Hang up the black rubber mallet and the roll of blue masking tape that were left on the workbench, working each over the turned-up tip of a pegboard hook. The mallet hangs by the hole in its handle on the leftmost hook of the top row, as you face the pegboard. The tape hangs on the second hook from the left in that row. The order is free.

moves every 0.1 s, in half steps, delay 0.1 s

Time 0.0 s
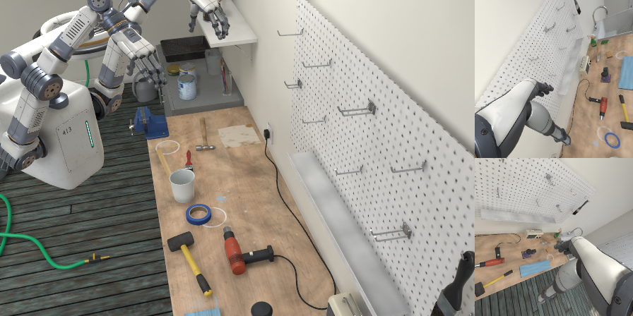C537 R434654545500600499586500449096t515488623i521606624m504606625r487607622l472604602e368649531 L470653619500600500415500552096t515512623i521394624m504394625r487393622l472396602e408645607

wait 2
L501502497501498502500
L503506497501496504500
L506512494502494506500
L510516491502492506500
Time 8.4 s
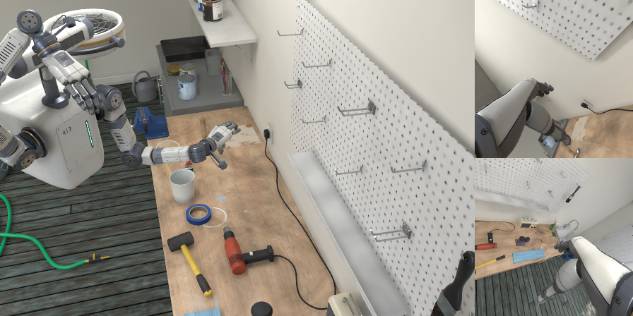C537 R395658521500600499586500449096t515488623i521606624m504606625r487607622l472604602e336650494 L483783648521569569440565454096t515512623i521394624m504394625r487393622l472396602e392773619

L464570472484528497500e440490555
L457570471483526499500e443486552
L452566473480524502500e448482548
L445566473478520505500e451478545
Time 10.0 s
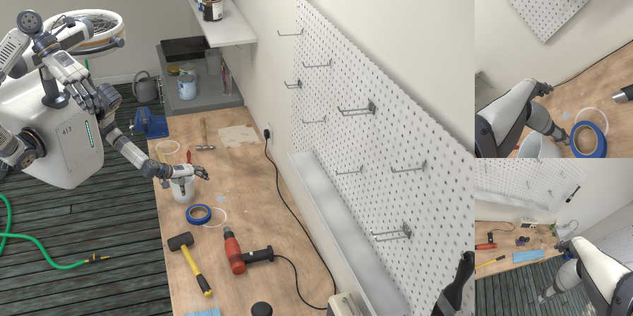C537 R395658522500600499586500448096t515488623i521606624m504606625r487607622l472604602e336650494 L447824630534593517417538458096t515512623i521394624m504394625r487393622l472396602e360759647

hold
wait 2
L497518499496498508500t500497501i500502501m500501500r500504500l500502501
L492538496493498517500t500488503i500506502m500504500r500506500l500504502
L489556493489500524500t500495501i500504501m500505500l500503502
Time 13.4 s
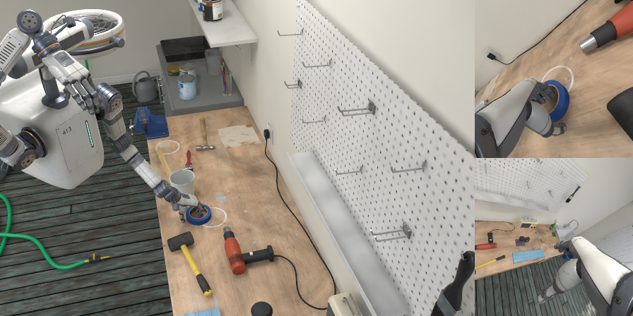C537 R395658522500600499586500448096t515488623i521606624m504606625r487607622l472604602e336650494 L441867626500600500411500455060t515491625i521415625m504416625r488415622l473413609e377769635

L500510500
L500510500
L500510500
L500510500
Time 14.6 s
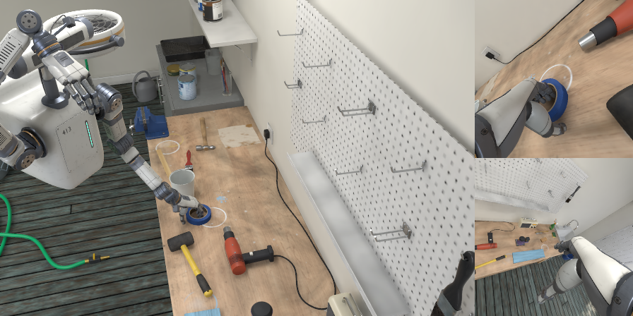C537 R395658521500600499586500448096t515488623i521606624m504606625r487607622l472604602e336650494 L441869626500600500411500455061t515491625i521415625m504416625r488415622l473413609e378770633

L492494494t501482498i500509499m500505499r500506500l500505500
L493498498t500493500i500505500m500508500r500508500l499503500
L497500499t500497500m500511500r500505500l500504500
Lt499499501i500504501m500504501r500505500
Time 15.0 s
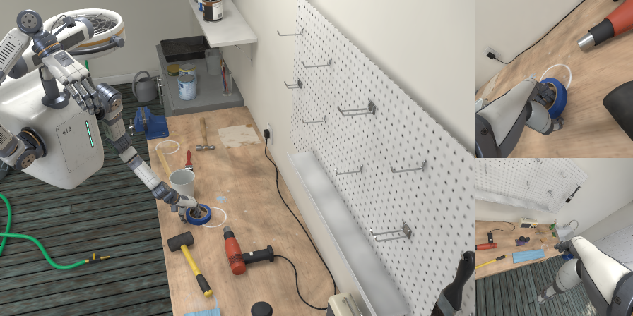C537 R395658522500600499586500448096t515488623i521606624m504606625r487607622l472604602e336650494 L439868625500600500411500455039t516477624i521425625m504422625r488423622l473421609e376770634

Li500505500m500505500r500505500l500504500
Lt500496500i500506500m500505500r500505500l500504500
Lt500495500i500506500r500505500l500504500
Lt500495500i500506500m500505500r500505500l500504500
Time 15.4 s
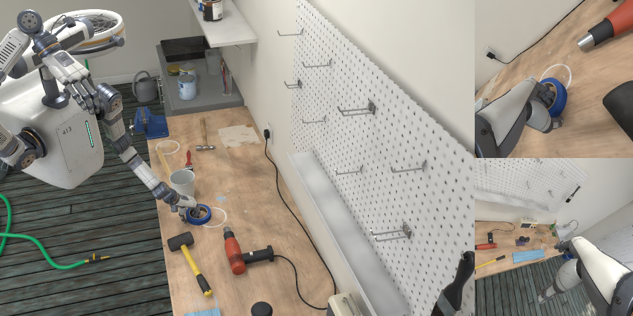C537 R395658522500600499586500448096t515488623i521606624m504606625r487607622l472604602e336650494 L439868625500600500411500455031t515476625i521430626m504431625r488430622l473426609e376770634

Lt500495500i500506500m500505500r500505500l500504500
Lt500495500i500506500m500505500r500505500l500505500
Lt500495500i500506500m500505500r500505500l500505500
Lt500500499i500501499m500505500r500505500l500505500
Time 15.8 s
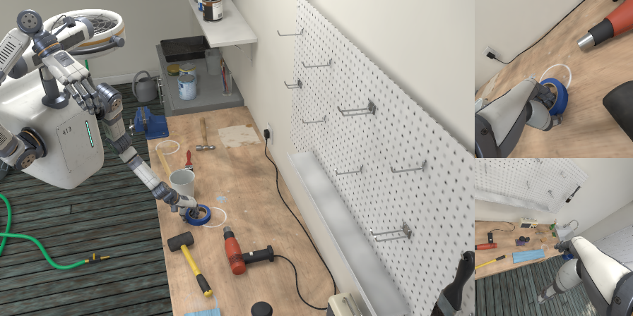C537 R395658522500600499586500448096t515488623i521606624m504606625r487607622l472604602e336650494 L439868625500600500411500455020t515471625i521436626m504437625r488436622l473431609e376770634

Lm500505500r500505500l500505500
Lt500500499m500505500r500505500l500506500
Lm500505500r500505500l500506500
Lt500499500m500505500r500505500l500506500
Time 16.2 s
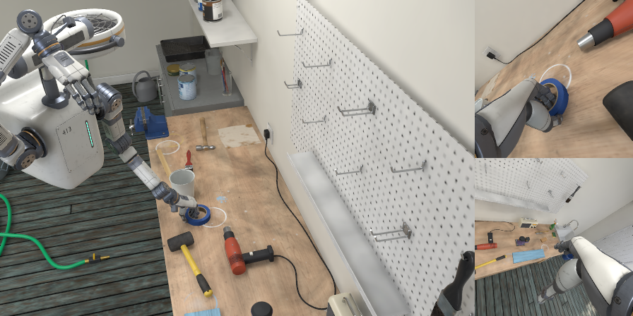C537 R395658522500600499586500448096t515488623i521606624m504606625r487607622l472604602e336650494 L439868625500600500411500455017t515472624i521437625m504443625r488442622l472437610e376770634

Lt500494499i500501500m500501499r500503500l500506499
Lt501479494i500509498m500504498l500504500
Lt503465486i499516494m500507496l500502500
Lt503461482i499520492m501509495l501502499
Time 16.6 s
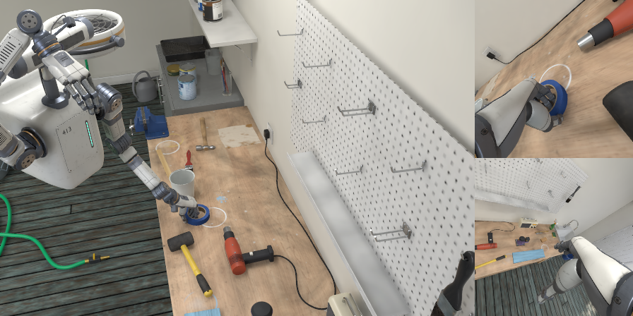C537 R395658522500600499586500448096t515488623i521606624m504606625r487607622l472604602e336650494 L439868625500600500411500455015t516471624i521437625m504446625r488446622l472442610e376770634

Lt502464483r500504498l501503499
Lt502463482i500522491m501512494r501507497
Lt501464483
Li501523491r501505498
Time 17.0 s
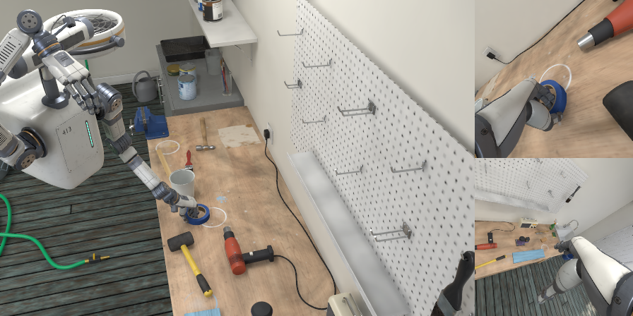C537 R395658522500600499586500448096t515488623i521606624m504606625r487607622l472604602e336650494 L439868625500600500411500455011t518468624i519438625m504446625r487447621l473443609e376770634

hold
hold
Lt498465484i499520492m501509495l499501500
L500502500t497472489i499515494m501507497r500503499l498501500
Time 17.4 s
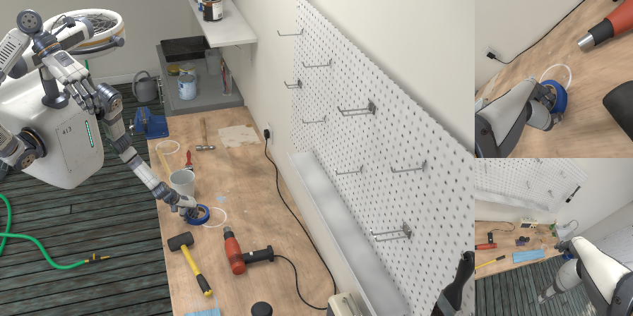C537 R395658522500600499586500448096t515488623i521606624m504606625r487607622l472604602e336650494 L439868625500600500411500455012t518469624i522439625m504447625r488448621l474443609e376770634

Lt496472489
Lt497471488i499516494
Lt498467486i499518493m500509496r501504498l499502499
Lt499464483i499520492m500510495r501505498l499503499
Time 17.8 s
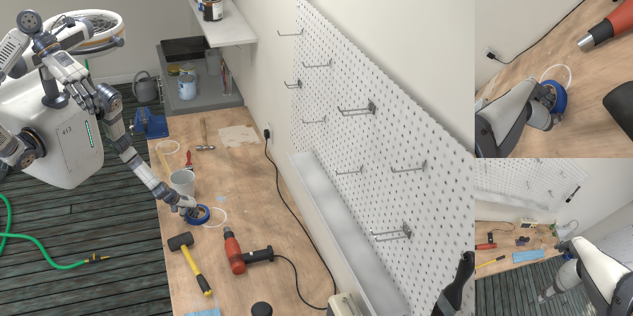C537 R395658521500600499586500448096t515488623i521606624m504606625r487607622l472604602e336650494 L439868625500600500411500455012t517469624i520438625m504447625r488447622l473443610e376770634

Lt499462482i500521491m501510494
L498490501l499502500
L498468501
L502450499
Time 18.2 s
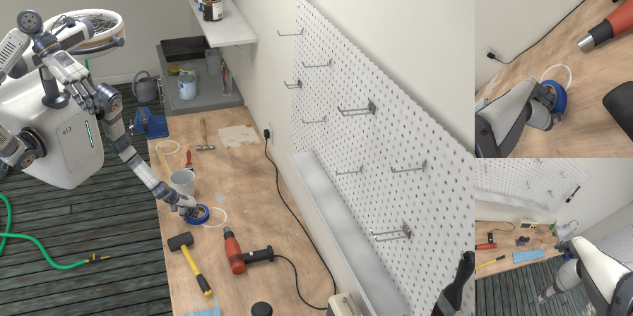C537 R396658522500600499586500448096t515488623i521606624m504606625r487607622l472604602e336650494 L439867625500600500411500455012t518469624i521439625m505447625r488447622l473443610e375770634

L500448500
L500462500
Lt498462482m500510495l499503499
L500496500
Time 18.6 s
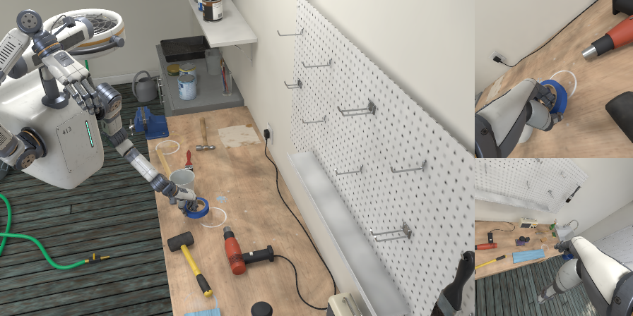C537 R395658522500600499586500448096t515488623i521606624m504606625r487607622l472604602e336650494 L439857625500600500411500455012t518469624i521439625m505447625r488447622l473443610e371766641

hold
hold
L500474500501500497500
L499446498502502493500t497462482
L501422496503502491500e473474534
